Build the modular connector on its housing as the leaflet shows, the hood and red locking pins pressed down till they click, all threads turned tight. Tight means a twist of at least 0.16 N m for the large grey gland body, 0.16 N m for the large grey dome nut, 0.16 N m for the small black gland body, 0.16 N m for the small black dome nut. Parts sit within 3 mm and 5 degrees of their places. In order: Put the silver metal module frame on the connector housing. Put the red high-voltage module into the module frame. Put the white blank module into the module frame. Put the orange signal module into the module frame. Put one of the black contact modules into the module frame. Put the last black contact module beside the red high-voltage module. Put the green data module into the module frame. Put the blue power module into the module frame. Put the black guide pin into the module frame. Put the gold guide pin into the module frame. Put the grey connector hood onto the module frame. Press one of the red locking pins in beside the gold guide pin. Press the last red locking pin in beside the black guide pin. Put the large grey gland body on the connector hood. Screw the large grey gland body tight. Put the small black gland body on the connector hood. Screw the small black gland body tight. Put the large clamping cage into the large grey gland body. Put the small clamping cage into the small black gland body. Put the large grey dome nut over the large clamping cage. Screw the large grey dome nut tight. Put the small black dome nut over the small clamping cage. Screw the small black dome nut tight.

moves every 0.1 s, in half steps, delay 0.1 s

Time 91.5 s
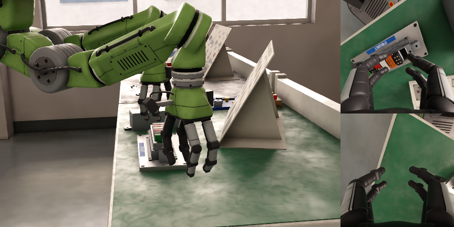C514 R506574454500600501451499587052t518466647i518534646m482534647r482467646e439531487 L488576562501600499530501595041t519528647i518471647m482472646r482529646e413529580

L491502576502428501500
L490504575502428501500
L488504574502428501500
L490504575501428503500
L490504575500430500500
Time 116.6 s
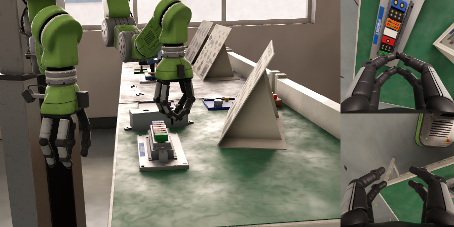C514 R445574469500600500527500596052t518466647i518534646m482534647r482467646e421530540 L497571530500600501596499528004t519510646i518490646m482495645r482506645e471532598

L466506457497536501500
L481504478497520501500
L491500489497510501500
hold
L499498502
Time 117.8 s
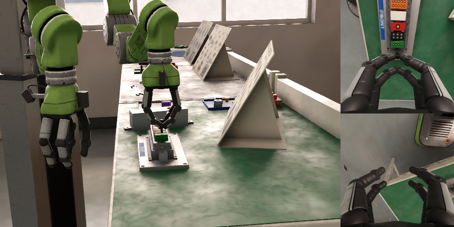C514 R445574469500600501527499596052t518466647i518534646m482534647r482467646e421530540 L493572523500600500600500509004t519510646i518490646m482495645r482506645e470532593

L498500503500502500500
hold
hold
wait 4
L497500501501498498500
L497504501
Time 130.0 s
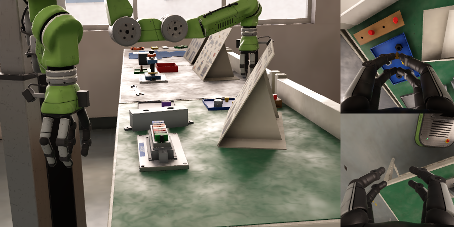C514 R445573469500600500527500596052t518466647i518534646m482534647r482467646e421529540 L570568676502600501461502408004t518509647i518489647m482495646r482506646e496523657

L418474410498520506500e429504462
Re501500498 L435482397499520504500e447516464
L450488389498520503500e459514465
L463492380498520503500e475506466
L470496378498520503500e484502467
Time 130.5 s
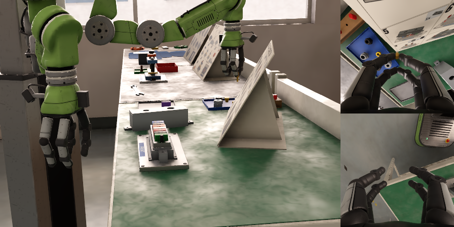C514 R445574469500600501527500596052t518466647i518534646m482534647r482467646e421529540 L554563648501600501444502417004t518509647i518489647m482495646r482506646e481526646

L476500375498522503500e491496467
L476502375498524503500e495494468
L471502376498524503500e495496468
L464504379499524502500e493500468
L454506384497526501500e486502471
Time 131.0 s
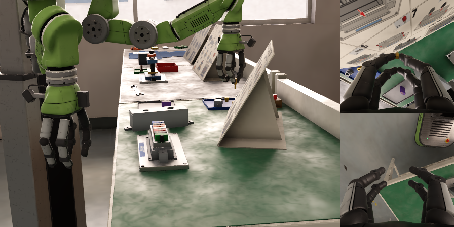C514 R445574469500600500527500596052t518466647i518534646m482534647r482467646e421529540 L547563614500600501428501431004t518509647i518489647m482495646r482506646e479526637

L442508390497526501500e481506475
Re500498500 L426508399497528501500e476518479
L414510410497528501500e466518486
L401514425499530502500i499520491e459512496
L391516436499532502500i499520491e455512506
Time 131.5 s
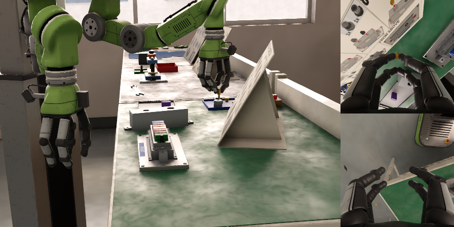C514 R445574469500600501527499596052t518466647i518534646m482534647r482467646e421529540 L527566588501600501412501452004t518509647i518489647m482495646r482506646e470529633

L386516447499532502500i499520491e455514513
L382518456498532503500i499520491e457514517
Re501500498 L382522463498534503500i499520491e461518522
L386524468499534502500i499520491e469516520
Re500498500 L409522477501530503500i498520491e478514514
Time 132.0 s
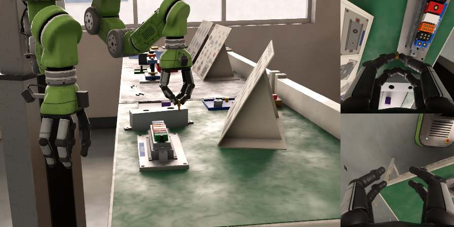C514 R445574469500600501527499596052t518466647i518534646m482534647r482467646e421529540 L497571575501600501402501481004t518509647i518490647m482495646r482506646e459533637

L438518484501520503500i498520491
L462512491499512502500i498520491
L481506496499506502500i498520490
Lt501487494i498520490
Li498520490
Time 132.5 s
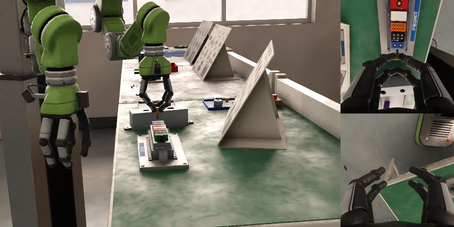C514 R445574469500600501527499596052t518466647i518534646m482534647r482467646e421529540 L488573572501600501400501491004t518509647i518490647m482495646r482506646e457535638

L499500502499500502500i498520491
Li498520491
Li498520491
Li498520490
Li498520490
Li498520490
L499500504i498520491
Lt500487494i498520491
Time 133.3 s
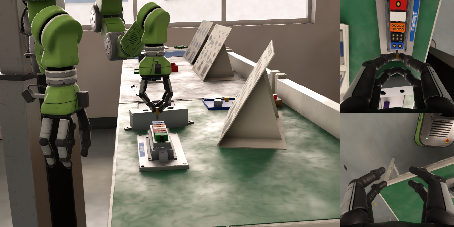C514 R445574469500600501527499596052t518466647i518534646m482534647r482467646e421529540 L488574572500600500400500491004t519509647i518490647m482495646r482506646e457535639

Li498520491
Li498520490
Li498520490
Li498520490
Li499520491
Li499520491
Li499520491
Li499520490
Li499520490
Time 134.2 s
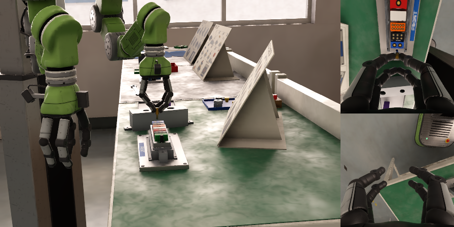C514 R445574469500600501527499596052t518466647i518534646m482534647r482467646e421529540 L488574572500600500400500491004t519509647i518490647m482495646r482506646e457535639

Li499520490
Li499520491
L499500504i499520491
L498502506499500497500i499520490
L499506504i499520490
L498508503499502497500i499520490
L499510502i499520491
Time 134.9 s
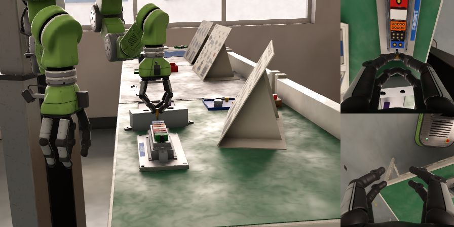C514 R445574469500600501527499596052t518466647i518534646m482534647r482467646e421529540 L488575573501600500400501492004t519509647i518490647m482495646r482506646e457537639

L499510502i499520491
L499512502i499520490
L501510503i499520490
L501508503
hold
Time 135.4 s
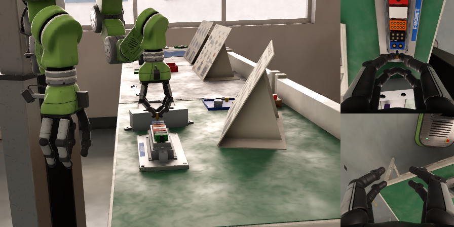C514 R445574469500600501527499596052t518466647i518534646m482534647r482467646e421529540 L488578573502600500400502492004t519509647i518490647m482495646r482506646e457539640

L499502502
L499504502e499496502
L499504502e499496502
L499504502e499500502
hold
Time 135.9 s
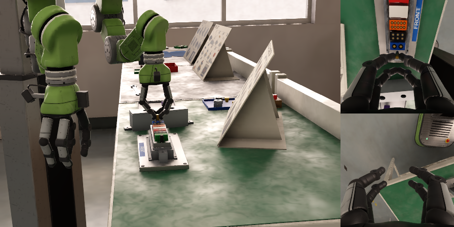C514 R445574469500600501527499596052t518466647i518534646m482534647r482467646e421529540 L488579573502600500400502492004t519509647i518490647m482495646r482506646e456538640

hold
hold
L498500503
L498506503
L499510502
L499510502
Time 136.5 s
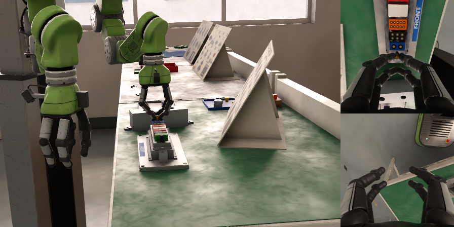C514 R445574469500600501527499596052t518466647i518534646m482534647r482467646e421529540 L488581573502600500400502492004t519509647i518490647m482495646r482506646e456539640

L501510503
L501510503
L499506502
hold
hold
